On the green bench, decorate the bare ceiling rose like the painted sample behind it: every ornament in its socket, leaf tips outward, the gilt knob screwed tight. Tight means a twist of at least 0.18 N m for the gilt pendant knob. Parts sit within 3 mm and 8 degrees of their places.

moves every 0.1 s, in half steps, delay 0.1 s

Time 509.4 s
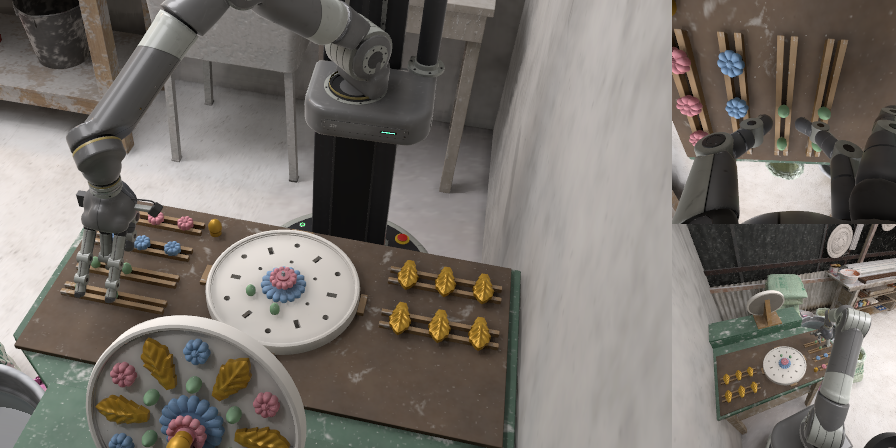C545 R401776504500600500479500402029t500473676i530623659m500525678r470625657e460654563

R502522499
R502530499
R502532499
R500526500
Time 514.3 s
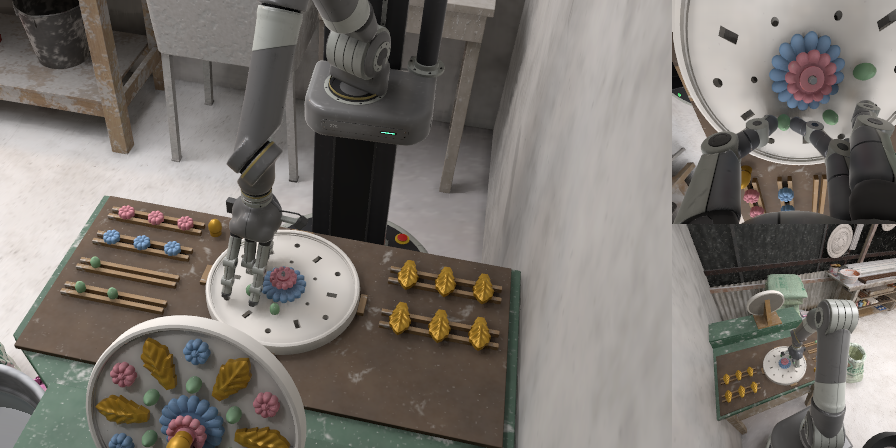C545 R471782506500600500467500406014t500480676i530602674m500518678r470600675e491634562

hold
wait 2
R500502500t500505499i500503498m500493498
R500504500t500501500i500501500m500499500
Rt500498500m500501500
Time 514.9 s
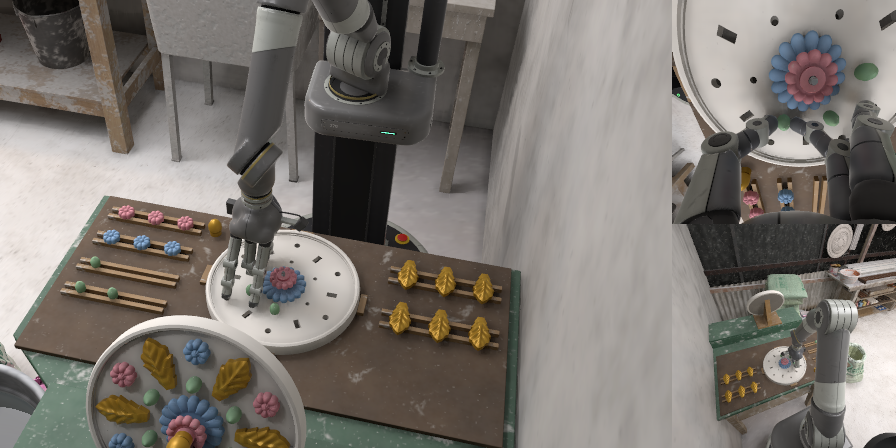C545 R471783506500600500467500406015t500480676i530601674m500518678r470600675e491634561

Rt500497500m500503500
Rt500496499m500503499
R500498500t500494500i500507496m500506500r500507496
R500484500t500496500i500513491m500505500r500514491
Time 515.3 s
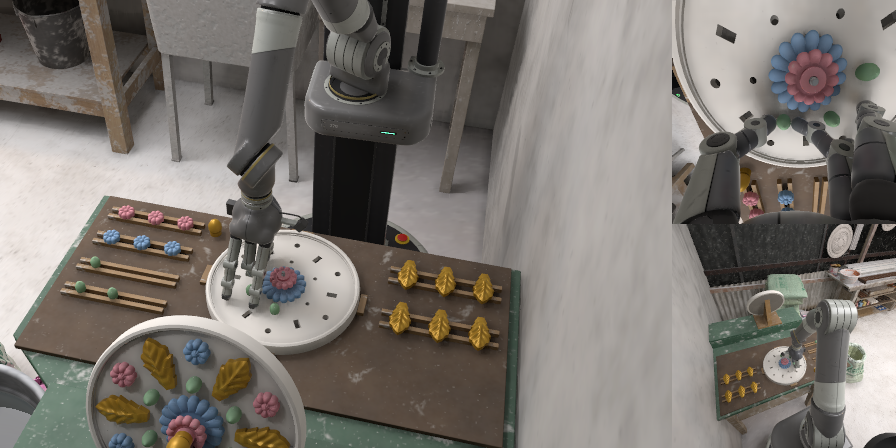C545 R471783506500600500467500406023t500475676i530603673m500522678r470601674e491634561

R498466501t500497500i500511492r500514491
R489458501i500510492r500514490
R475460500i500511491r500513490
R441476500500498500500i500510492r500510492
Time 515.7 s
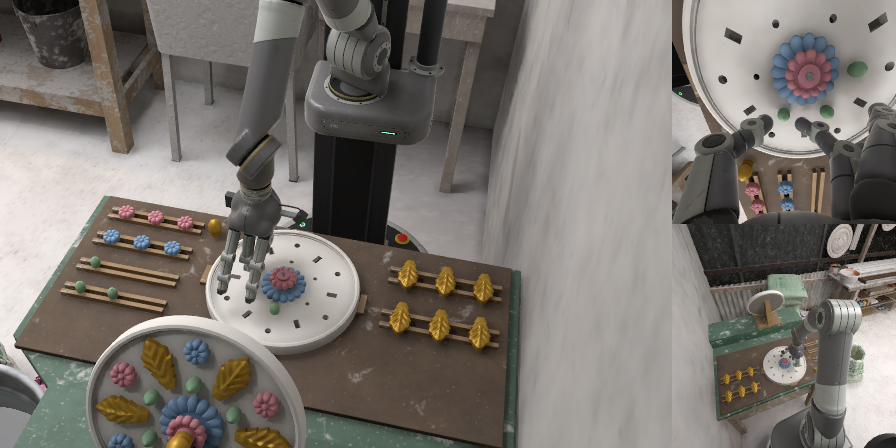C545 R470776506500600500467500406029t500473676i530615664m500525678r470616664e493631566

R405492501500496500500i500507494r500506495
R380500501502494499500
R366502500502494499500r500501499
R361500500500494500500i500501499
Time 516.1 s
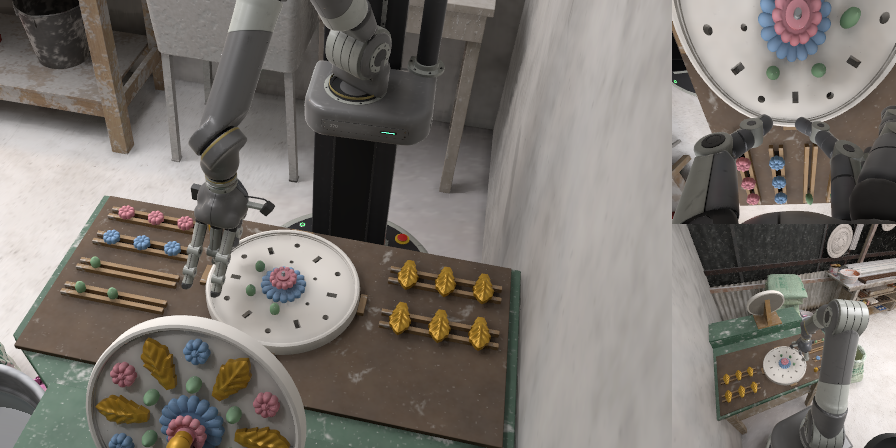C545 R447774506500600500470501405029t500473676i530624658m500526678r470624658e482636566

R362500502498494501500
R364500501498494501500r500502498
R364500501499496503500r500502498
R364500501499496503500
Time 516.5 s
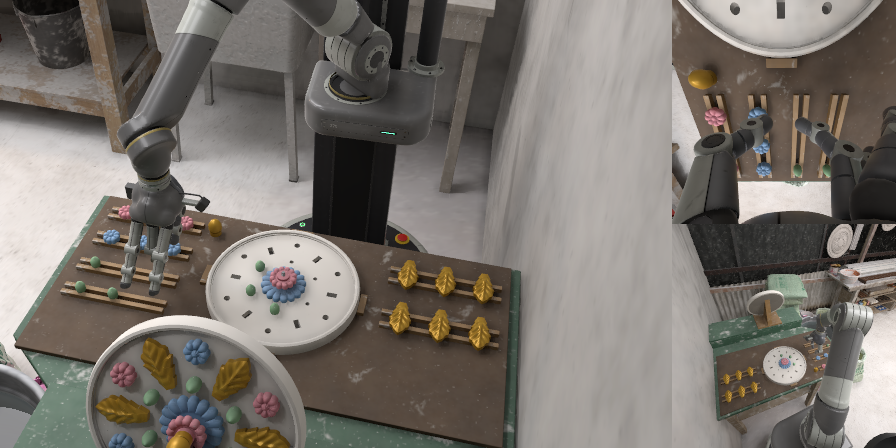C545 R413774507501600500475500403029t500473676i530624657m500526678r470623659e467646565

R367500502499494503500
R385502501498494501500r500503497
R411504500
R448508501499498503500
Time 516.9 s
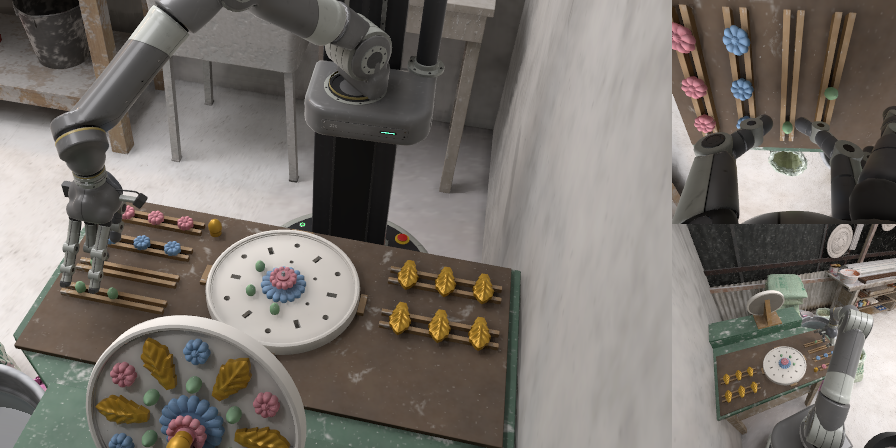C545 R387774507501600500478500402029t500473676i530624657m500526678r470623659e454660564

R479514500
R496510497
hold
hold
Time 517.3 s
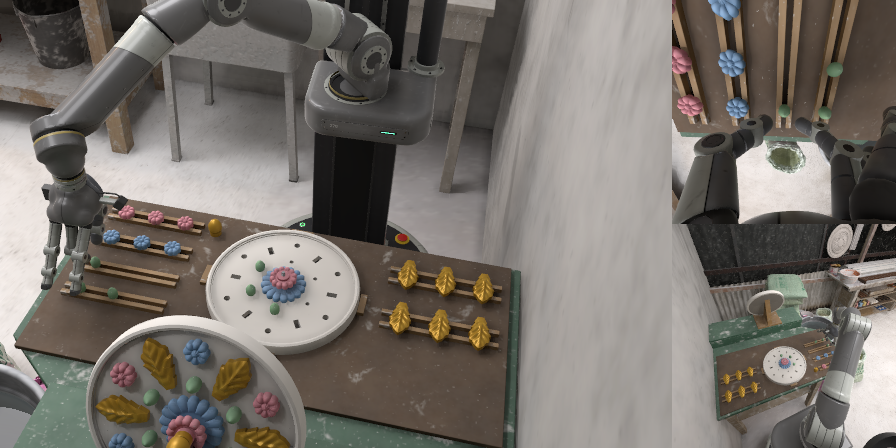C545 R384776507500600500479500402029t500473676i530624657m500526678r470622659e452662563

hold
hold
R502512499
R504524498
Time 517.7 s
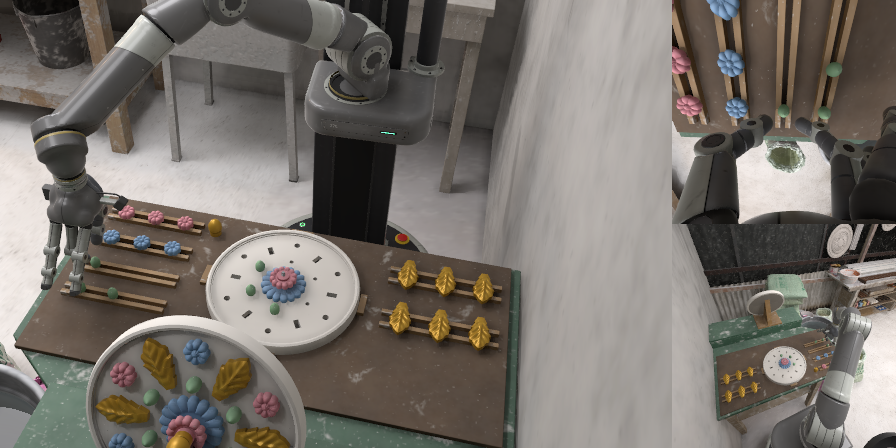C545 R384776507500600500479500402029t500473676i530624657m500526678r470622659e452662563

R502530499
R500530500
R500526500
R502520499
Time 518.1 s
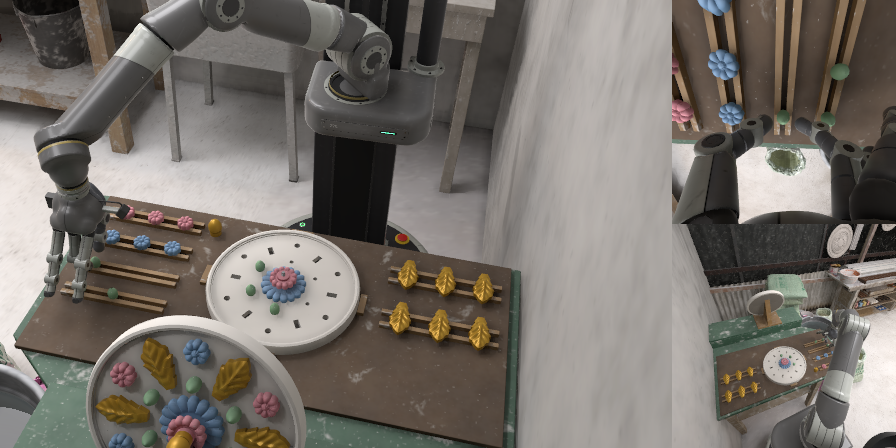C545 R385783507500600500479500402029t500473676i530624657m500526678r470622659e451665562

R500510500e493506504
hold
hold
hold
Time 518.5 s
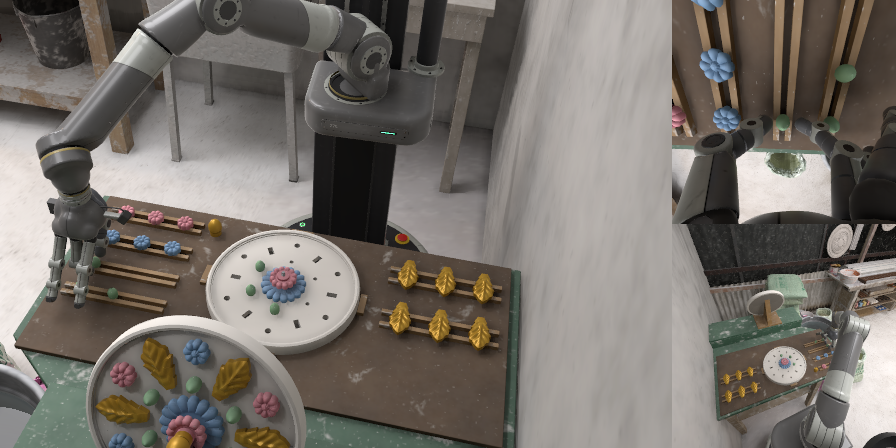C545 R385785507500600500479500402029t500473676i530624657m500526678r470622659e450666562

Rt500504500m500496500r500502498
Rm500495500
Rt500504500m500495500
Rt500504500m500495500
Rt500504500m500495500
